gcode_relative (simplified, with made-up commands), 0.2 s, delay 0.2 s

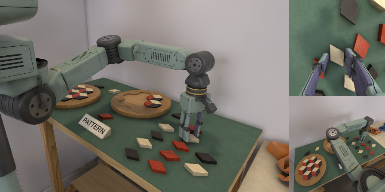R 597 -327 887, 0 0 -100, -90 43 0, 42. Base. Camera 21 -563 1270, 73 56 -38, 62 -79 3

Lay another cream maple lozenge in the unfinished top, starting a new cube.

G91 G1 X0.2 Y0.0 Z-0.5 A0.0 B0.0 C0.0 S25.3
